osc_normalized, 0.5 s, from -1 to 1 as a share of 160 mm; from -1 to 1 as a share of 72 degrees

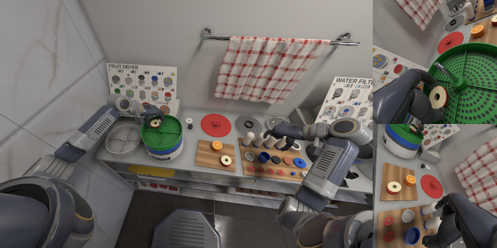R 456 -367 994, 6 -4 -100, 72 70 2, 46, tips 15 5 125, 15 89 125, 6 43 74, -10 40 66, -22 39 60. L 552 218 963, 6 3 -100, -70 72 -2, 50, tips 15 -14 124, 24 -79 125, 7 -79 125, -10 -42 60, -21 -40 54. Base. Head 5 50. Camera 110 7 1500, 64 6 -77, 9 -100 0

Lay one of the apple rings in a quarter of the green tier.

[0.000, 0.000, 0.000, 0.000, 0.000, 0.000, 0.03, 0.000, 0.000, 0.000, 0.000, 0.000, 0.000, 0.000, 0.000, 0.000, 0.000, 0.000, 0.000, 0.000, 0.000, 0.000, 0.002, -0.006, -0.054, 0.000, 0.000, 0.000, 0.27, 0.000, 0.000, 0.000, 0.000, 0.000, 0.000, 0.000, 0.000, 0.000, 0.000, 0.000, 0.000, 0.000, 0.000, 0.000, 0.000, 0.000, 0.000, 0.000, 0.000]
